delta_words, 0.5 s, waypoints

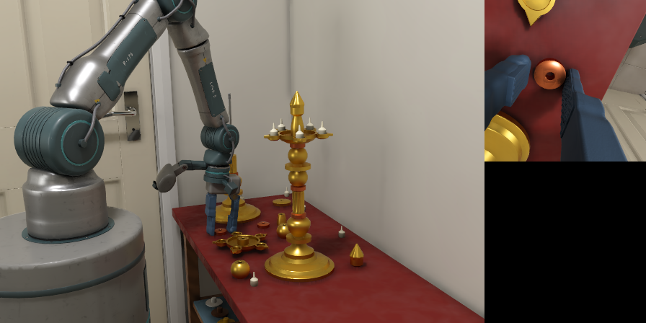R -94 506 1420, -11 99 -4, -95 -12 -29, 39. Base. Camera 520, -1 22 97, 100 3 0

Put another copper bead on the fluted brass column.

R right 1 up 20 away 3 close 16 B500500500
